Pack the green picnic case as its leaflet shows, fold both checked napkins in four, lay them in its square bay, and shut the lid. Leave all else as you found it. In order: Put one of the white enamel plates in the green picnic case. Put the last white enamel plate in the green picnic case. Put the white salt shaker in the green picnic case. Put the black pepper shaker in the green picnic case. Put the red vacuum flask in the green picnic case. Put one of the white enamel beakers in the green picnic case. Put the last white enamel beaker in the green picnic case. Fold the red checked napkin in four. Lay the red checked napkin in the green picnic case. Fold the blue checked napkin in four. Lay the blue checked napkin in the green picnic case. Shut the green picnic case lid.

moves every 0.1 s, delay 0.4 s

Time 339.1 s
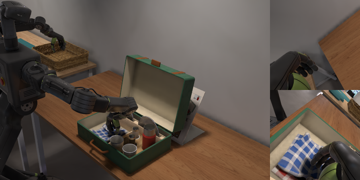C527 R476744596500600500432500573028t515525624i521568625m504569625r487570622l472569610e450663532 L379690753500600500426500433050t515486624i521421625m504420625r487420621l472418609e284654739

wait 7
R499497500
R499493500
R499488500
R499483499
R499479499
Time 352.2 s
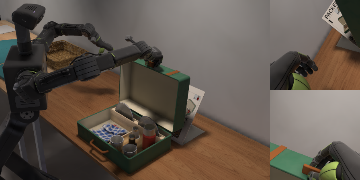C527 R519658623493585553569466564004t515538624i521558626m503556625r488554622l473553609e455626530 L461691705500600500402500480050t515486624i521421625m504420625r487420621l472418609e372654741

R468510469511499490500e474551460
R473510474509500491500
R477509478508500492500
R481508481506500494500
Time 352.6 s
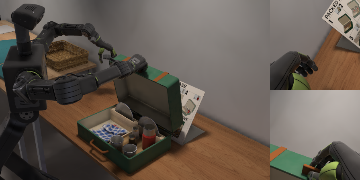C527 R502660607509570570558439554004t515538624i521558626m503556625r488554622l473553609e441635502 L461691705500600500402500480050t515486624i521421625m504420625r487420621l472418609e372654741

R485507485505500495500
R487506487504500495500
R488507487504500496500e483516491
R487507487504500496500e482515493
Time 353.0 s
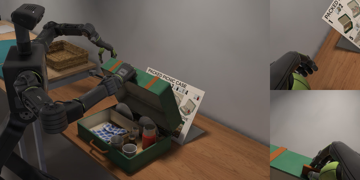C527 R491664598517560578550426545004t515538624i521558626m503556625r488554622l473553609e430655488 L461691705500600500402500480050t515486624i521421625m504420625r487420621l472418609e372654741

R487507487504500496500e482515493
R487508487504500495500e481513493
R487509487504500495500e482506493
R487509487504501495500
